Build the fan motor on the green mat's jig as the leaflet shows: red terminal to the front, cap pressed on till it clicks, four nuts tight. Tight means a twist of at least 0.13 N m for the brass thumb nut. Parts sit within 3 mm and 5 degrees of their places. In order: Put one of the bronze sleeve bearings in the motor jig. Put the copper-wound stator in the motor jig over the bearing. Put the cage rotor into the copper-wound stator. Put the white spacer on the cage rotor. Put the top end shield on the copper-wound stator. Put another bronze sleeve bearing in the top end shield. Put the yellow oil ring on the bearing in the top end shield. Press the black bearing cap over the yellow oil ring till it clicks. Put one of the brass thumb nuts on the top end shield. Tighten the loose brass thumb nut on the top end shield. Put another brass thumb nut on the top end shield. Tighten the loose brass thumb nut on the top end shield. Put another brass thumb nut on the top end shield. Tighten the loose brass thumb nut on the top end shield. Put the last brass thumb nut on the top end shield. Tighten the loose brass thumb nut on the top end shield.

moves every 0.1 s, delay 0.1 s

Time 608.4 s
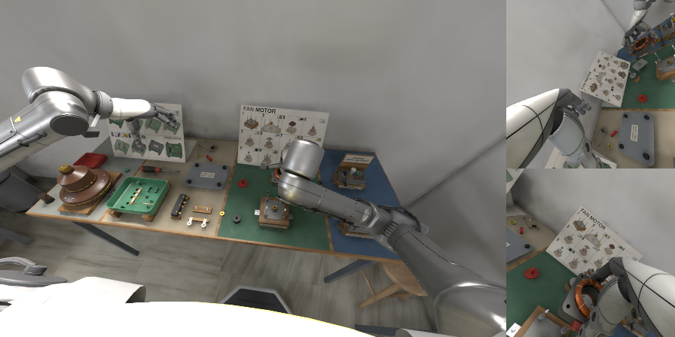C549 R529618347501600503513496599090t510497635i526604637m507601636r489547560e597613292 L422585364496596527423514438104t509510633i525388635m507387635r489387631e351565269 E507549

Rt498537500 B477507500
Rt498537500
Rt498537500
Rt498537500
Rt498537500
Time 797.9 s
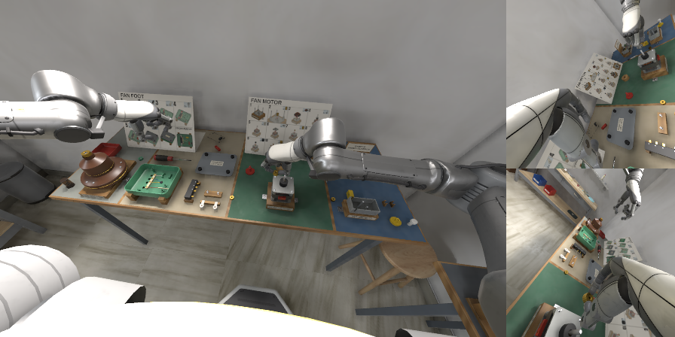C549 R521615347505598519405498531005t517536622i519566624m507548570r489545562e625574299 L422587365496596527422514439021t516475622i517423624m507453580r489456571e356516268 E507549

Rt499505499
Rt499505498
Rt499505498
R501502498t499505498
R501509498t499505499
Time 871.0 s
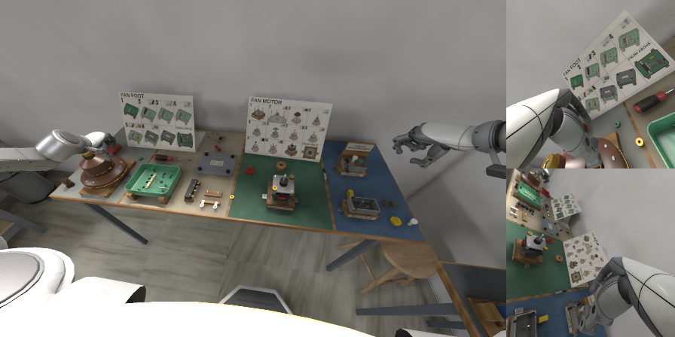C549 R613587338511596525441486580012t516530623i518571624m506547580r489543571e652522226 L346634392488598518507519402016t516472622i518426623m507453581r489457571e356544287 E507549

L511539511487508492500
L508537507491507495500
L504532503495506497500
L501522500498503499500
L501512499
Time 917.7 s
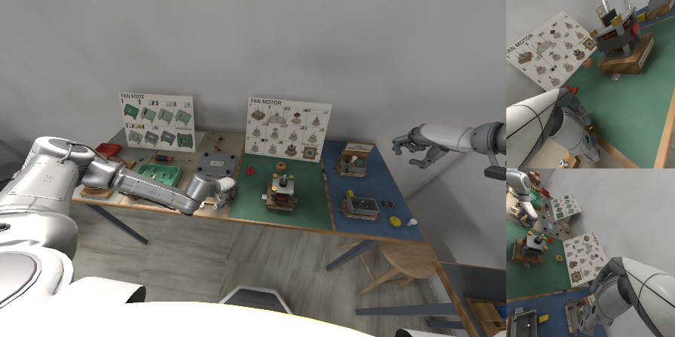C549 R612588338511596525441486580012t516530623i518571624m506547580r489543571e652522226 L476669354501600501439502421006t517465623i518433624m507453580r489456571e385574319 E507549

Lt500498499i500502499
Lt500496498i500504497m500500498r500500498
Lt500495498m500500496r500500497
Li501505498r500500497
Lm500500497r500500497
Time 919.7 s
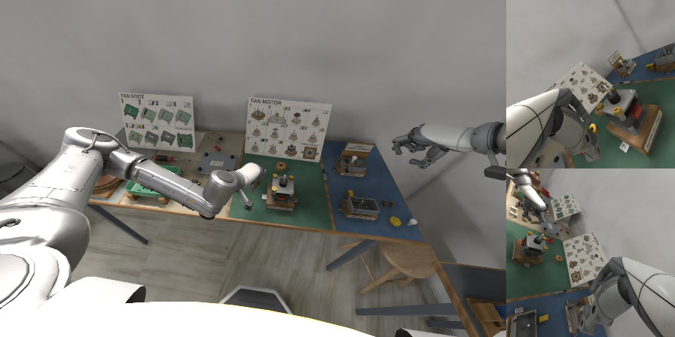C549 R612588338511596525441486580012t516530623i518571624m506547580r489543571e652522226 L510632348517595526443531424005t517464622i519434623m507452570r489455562e402573330 E507549

L545470494491500503500e549477526
L544471495487500507500e555462527
L546472494485500510500e560456524
L541488493487500510500e556469516
L532513494491499507500e546496507
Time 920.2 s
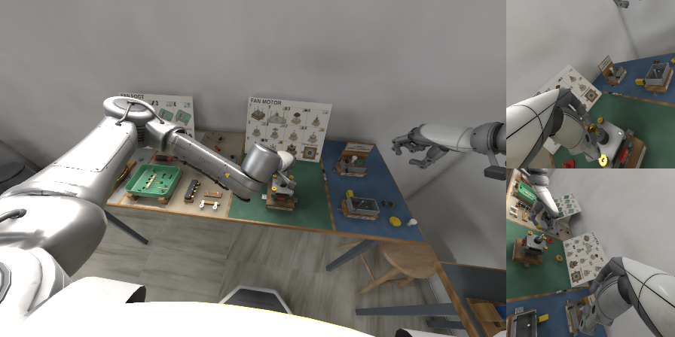C549 R612588338511596525441486580012t516530623i518571624m506547580r489543571e651522225 L533620344505600506441507419005t517464622i519434623m507452570r489455562e429557342 E507549

L519532496495499504500e529517501
L507535498e514523498
L499529499e503521497
L497520499e500517497
L498511499
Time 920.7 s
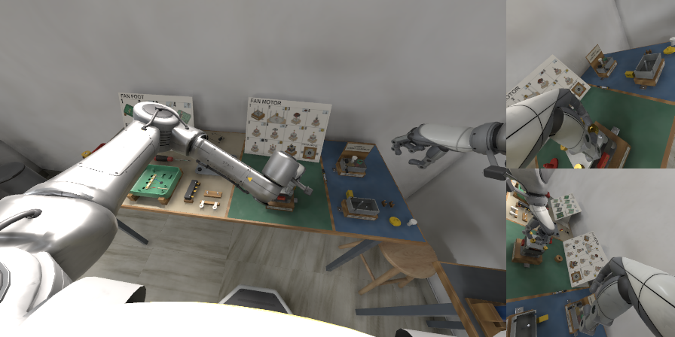C549 R612588338511596525441486580012t516530623i518571624m506547580r489543571e652522225 L538635343501600501442501419005t517464622i519434623m507452570r489455562e437566342 E507549

hold
hold
hold
hold
hold
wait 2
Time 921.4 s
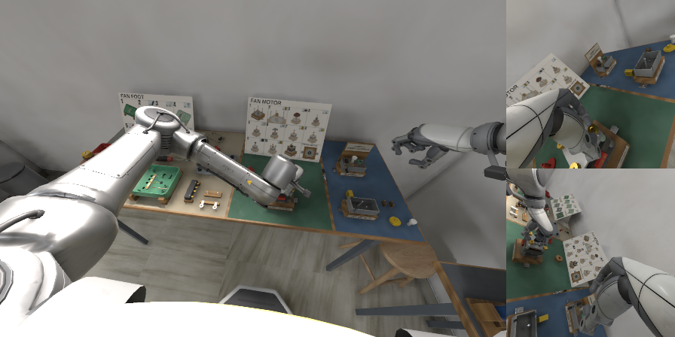C549 R612588338511596525441486580012t516530623i518571624m506547580r489543571e652522225 L538636343501600501442502419005t517464622i519434623m507452570r489455562e437567341 E507549

L498502500
L497504500
L497503500
L498502499
L498502499
L498502499
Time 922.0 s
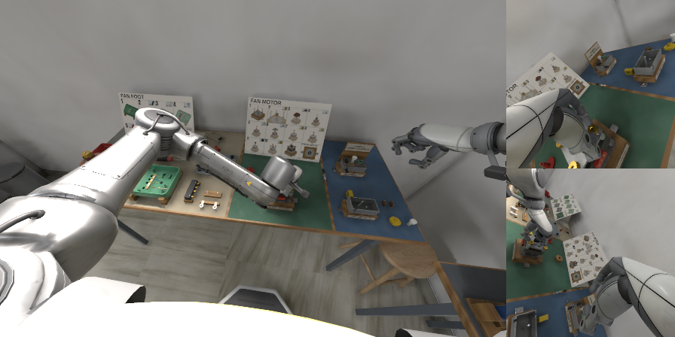C549 R612588338511596525441486580012t516530623i518571624m506547580r489543571e651522225 L538638344501600501442501419005t517464622i519434623m507452570r489455562e436568341 E507549

L499502500500503500500
L499502500500506500500
L498502500500511500500
L499501499500515500500
L499500500500518500500
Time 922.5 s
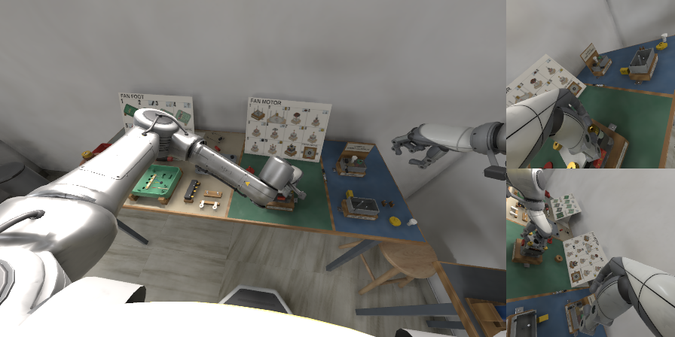C549 R612588338511596525441486580012t516530623i518571624m506547580r489543571e651522225 L537639344501600501433501426005t517464622i519433623m507452570r489455562e434567341 E507549

L499499499500519499500e492485502
L499499499500519499500
L499499500500517499500
L499499499499511500500
hold
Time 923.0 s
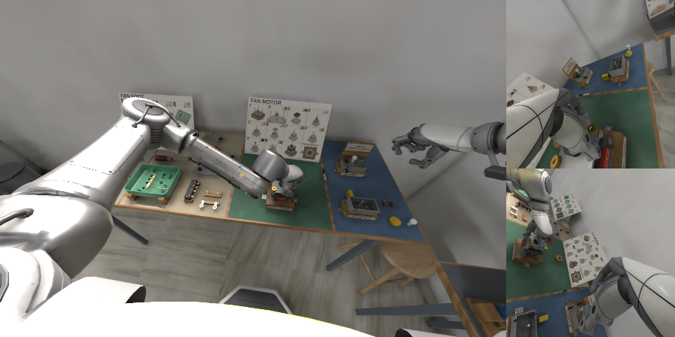C549 R612588338511596525441486580012t516530623i518571624m506547580r489543571e652522225 L538639344501600501413502451005t517464622i518433623m507452570r489455562e431560342 E507549

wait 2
Li500503499
Lt500499500i500501500
Lt500501500i501500500
Li500499500
Lt500501500
Lt500501500i500499500
Lt500502500i500499500
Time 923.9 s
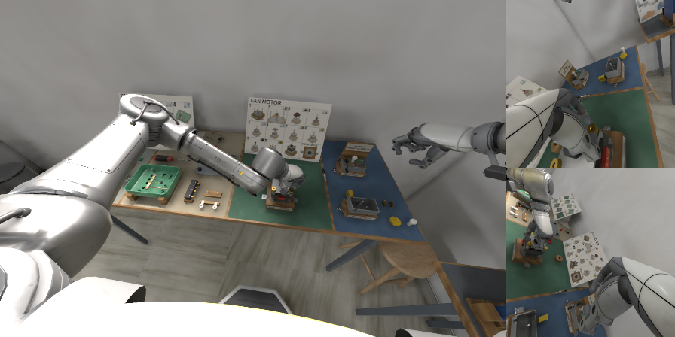C549 R612588338511596525441486580012t516530623i518571624m506547580r489543571e651522225 L538639344501600500412501452009t517466622i518431624m507452570r489455562e431560342 E507549

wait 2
Lt500501500m500501505r500501504
Lt500501500m500501507r500501506
Lm500501507r500502507
Lm500500505r500501505
L498500500501500500500
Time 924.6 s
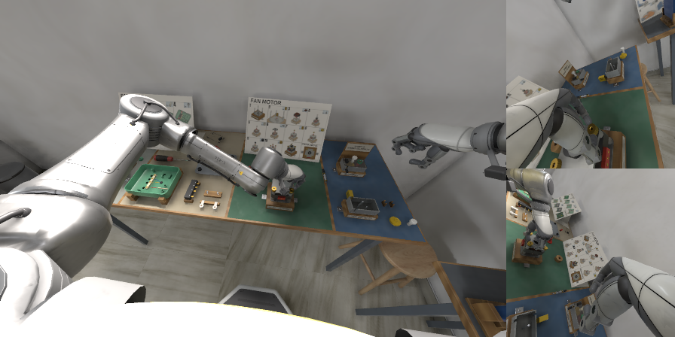C549 R612588338511596525441486580012t516530623i518571624m506547580r489543571e651522225 L538639344501600500412501452009t517467622i518430624m507453578r489457569e431560342 E507549

L498500501506500503500r500500502
L498499502511500507500m500500501
L499499502514500509500
L497500502514500508500
L492499500509500505500
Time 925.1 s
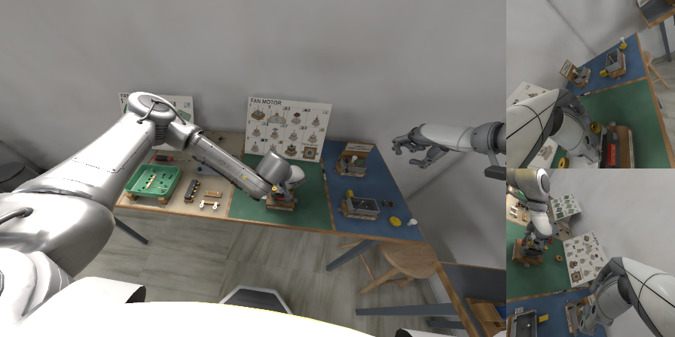C549 R612588338511596525441486580012t516530623i518571624m506547580r489543571e651522225 L537639346491598518412500452010t517468622i518430624m507453580r489457571e437559343 E507549

L488499495
L495500485
L508500477
L521500484i501504499e525501501
L524499500i502510497
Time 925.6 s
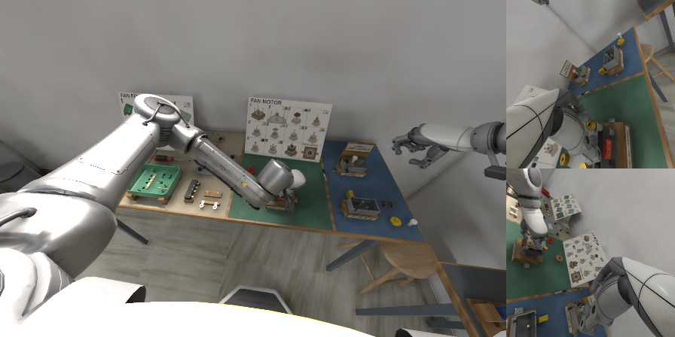C549 R612588338511596525441486580012t516530623i518571624m506547580r489543571e652522225 L538640340489597521412500452011t517468622i518428625m507453580r489457571e441560342 E507549

L510498518
L491499524i500501500
L477499517i499499501
L475500498t501492498i499499500
L489500479t501497499i500499500
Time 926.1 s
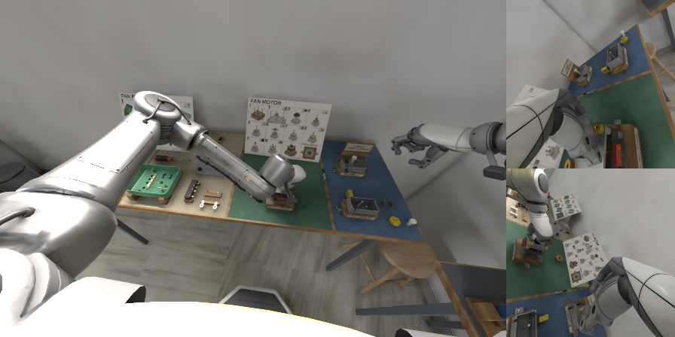C549 R612588338511596525441486580012t516530623i518571624m506547580r489543571e652522225 L535640346489597521412500452010t517468622i518431624m507453580r489457571e437559342 E507549

L507499473t500499500e514505500
L521499483t500501500e526500501
L523499500i502509497e523497501
L509498519i500503499
L491499525
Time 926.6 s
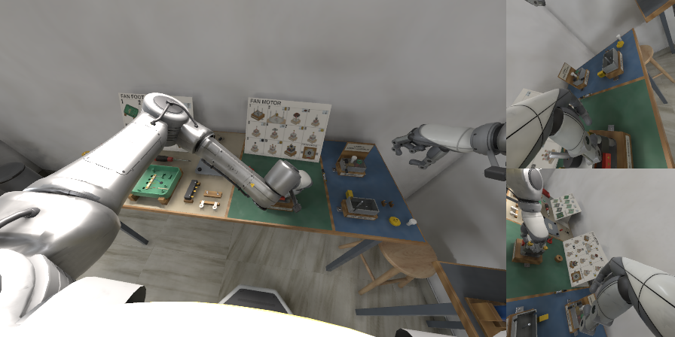C549 R612588338511596526441485580012t516530623i518571624m506547580r489543571e651522226 L541640343488597520412499452014t516473622i518431623m507453580r489457571e443559344 E507549

L476499519t501495500
L475501498t501492499
L490500479t501497500
L507499473t500499500
L521499483t500501500e525501501
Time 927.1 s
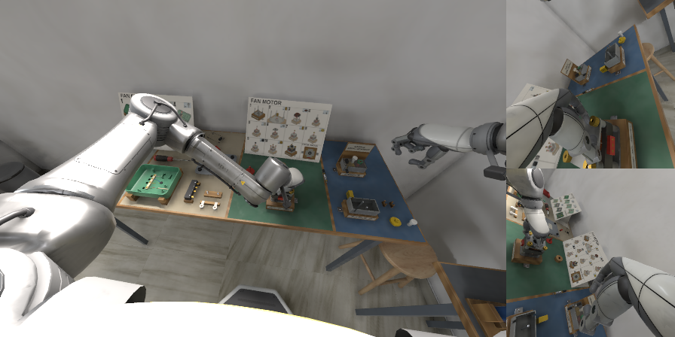C549 R612588338511596525441486580012t516530623i518571624m506547580r489543571e652522225 L536640342489597521412500452012t517467622i517424626m507453580r489457571e439561342 E507549

L523499500e525497501
L509498519
L490499525
L476499518t501494500
L475500498t501492499
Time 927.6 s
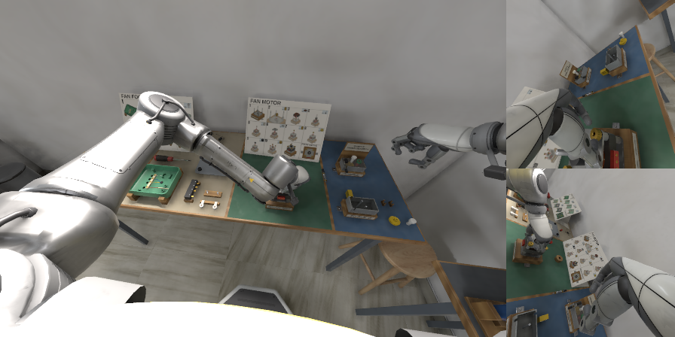C549 R612588338511596525441486580012t516530623i518571624m506547580r489543571e652522226 L537639348489597521412500452012t516470622i518431624m507453580r489457571e439559343 E507549

L490500479t500497500
L507499473t500500499e515504500
L521499483t500501500
L523499500
L508498519
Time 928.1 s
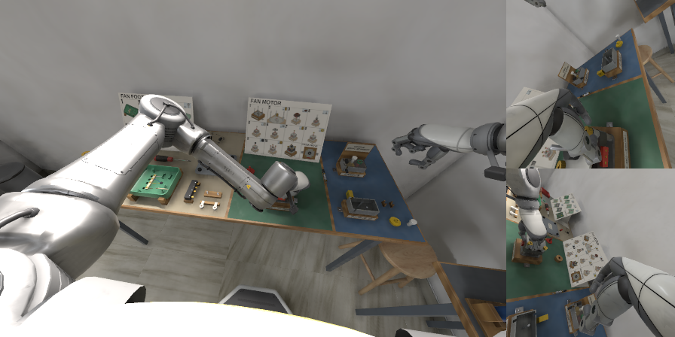C549 R612588338511596525441485580012t516530623i518571624m506547580r489543571e651522226 L541640342488597521412500452010t517468622i518430624m507453580r489457571e443560343 E507549

L490499525
L476499519t501495499
L476501498t501492499
L490500479t500498500e495501500
L507499473
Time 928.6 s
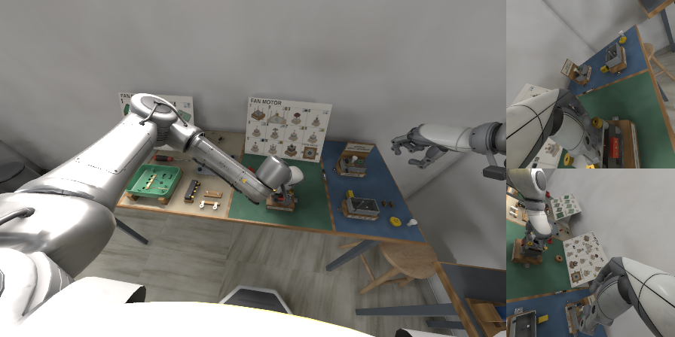C549 R612588338511596525441486580012t516530623i518571624m506547580r489543571e652522225 L534640344489597521412500452010t517467622i518429625m507453580r489457571e437560342 E507549

L521499483
L523499500
L508498519
L490499525
L476499519
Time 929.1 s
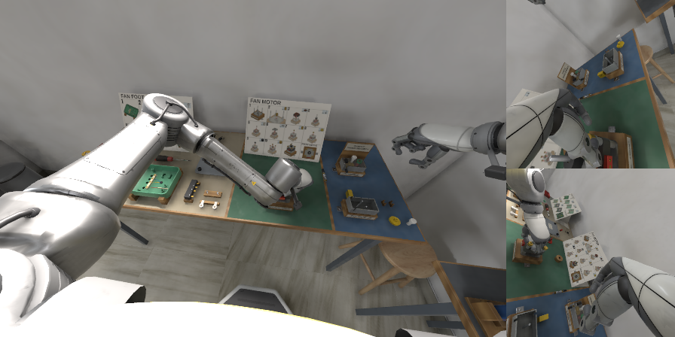C549 R612588338511596526441485580012t516530623i518571624m506547580r489543571e651522227 L539639347488597521412500452016t516474623i518431624m507453580r489457571e441559344 E507549

L476500498t501492498e480498499
L490500479t500498499e498503499
L507499473e514505500
L520499483
L523499500
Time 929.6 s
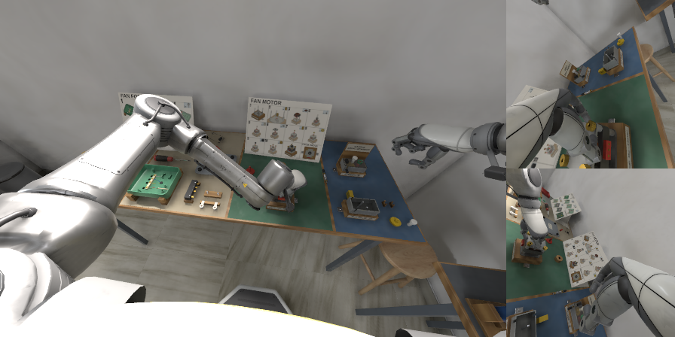C549 R612588338511596525441486580012t516530623i518571624m506547580r489543571e651522225 L538640340489597521412500452010t517467622i518429624m507453580r489457571e441561342 E507549

L509498519
L491499525
L476499519
L475501498t501492499e479499499
L489500479t500498500e496503499
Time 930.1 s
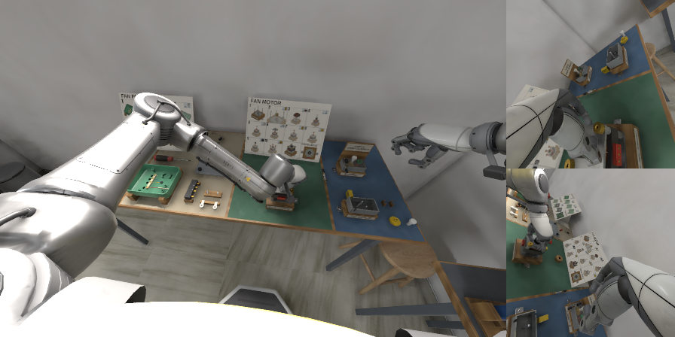C549 R612588338511596525441486580012t516530623i518571624m506547580r489543571e652522225 L535640346489597520412500452010t517468622i518431624m507453580r489457571e437559342 E507549

L507499473e514505500
L521499483
L523499500t500501500
L508498519
L492499526
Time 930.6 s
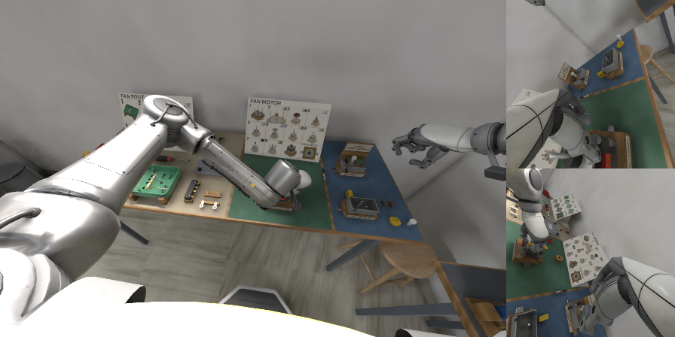C549 R612588338511596526441485580012t516530623i518571624m506547580r489543571e651522226 L541640343488597520412499452015t516473623i518431624m507453580r489457571e443561343 E507549

L488499524t501494500
L495501510t501492499
L499500501t501497500
Lt500500499
Lt500501500
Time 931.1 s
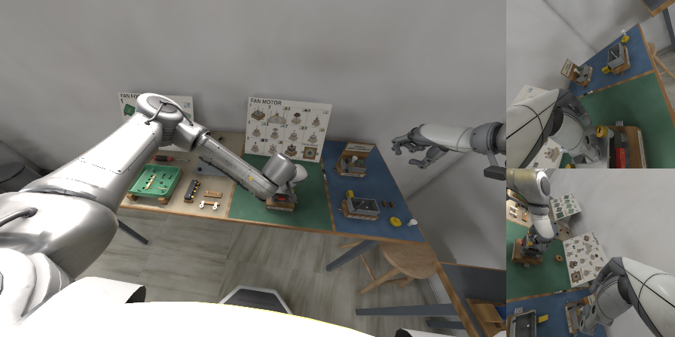C549 R612588338511596525441486580012t516530623i518571624m506547580r489543571e651522225 L539640349489597521412500452009t517467622i518431624m507453580r489457571e440560343 E507549

hold
hold
L498499499
hold
hold
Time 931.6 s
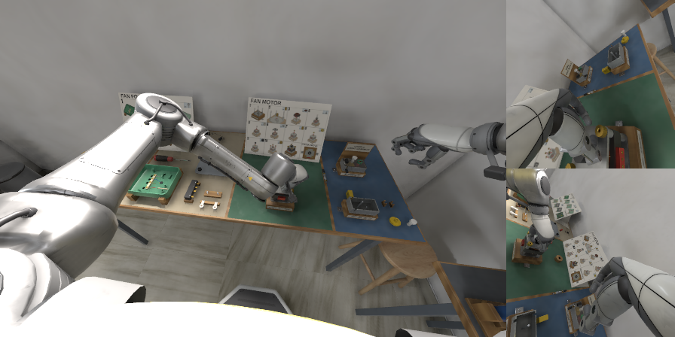C549 R612588338511596525441486580012t516530623i518571624m506547580r489543571e652522225 L539640349489597521412500452010t517468622i518431624m507453580r489457571e440560343 E507549

hold
hold
L488500494e494497500
L481500487e488500499
L490500478e497505499
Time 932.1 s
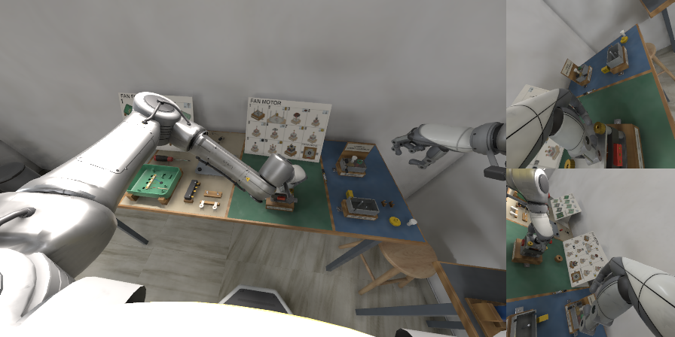C549 R612588338511596525441486580012t516530623i518571624m506547580r489543571e651522225 L535640346489597521412500452010t517468622i518431624m507453580r489457571e436559343 E507549

L506500474
L519500483
L520499499i501508497
L507498517
L490499524i500501500
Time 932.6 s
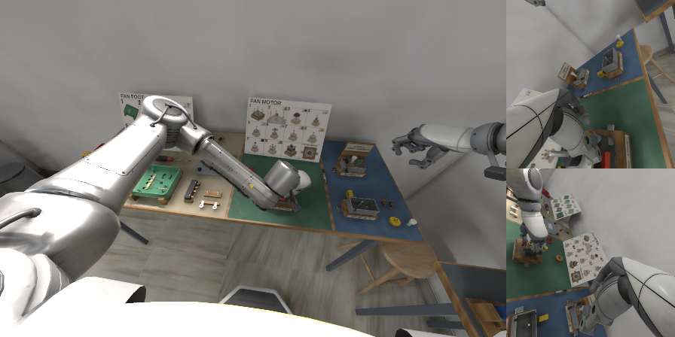C549 R612588338511596525441485580012t516530623i518571624m506547580r489543571e651522226 L541640343488597520412499452013t516471623i518431623m507453580r489457571e442561343 E507549

L478499517i500500501e481494500
L478500499t501495499
L492499481
L508499474t500499500
L520499483
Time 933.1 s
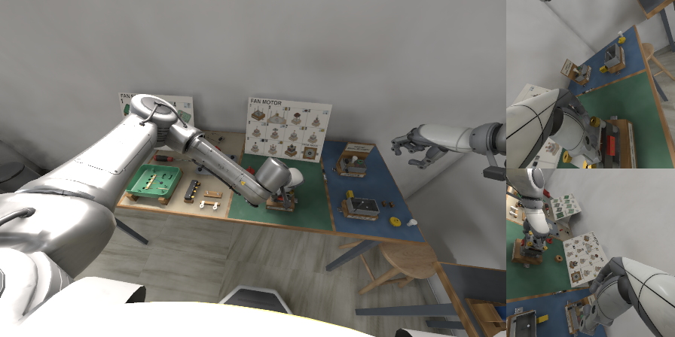C549 R612589338511596525441486580012t516530623i518571624m506547580r489543571e652522225 L536640342489597521412500452013t517467622i517424626m507453580r489457571e438561342 E507549

L520500498t500501500i502508497
L506499517
L490499524i500500499e490492501
L478499518i499499500
L478500499t501495500
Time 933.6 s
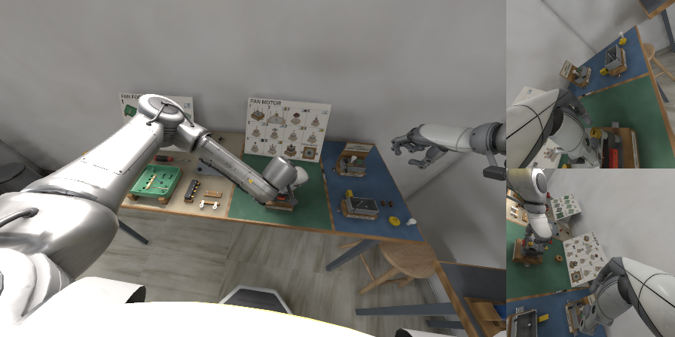C549 R612588338511596525441486580012t516530623i518571624m506547580r489543571e652522226 L537640348489597521412500452011t516469622i518431623m507453580r489457571e438559343 E507549

L492500480t500498500
L508499474
L519499483
L520499499i501508498e522497501
L506498517
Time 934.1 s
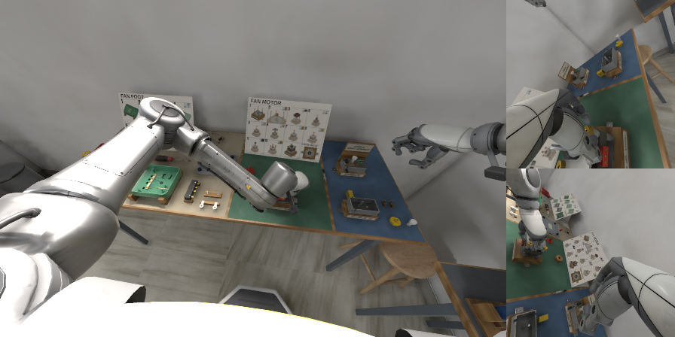C549 R612588338511596525441485580012t516530623i518571624m506547580r489543571e651522226 L540640341489597521412500452010t517468622i518430624m507453580r489457571e442561343 E507549

L490499524i500501500
L478499518
L478500499
L492500480
L508499474
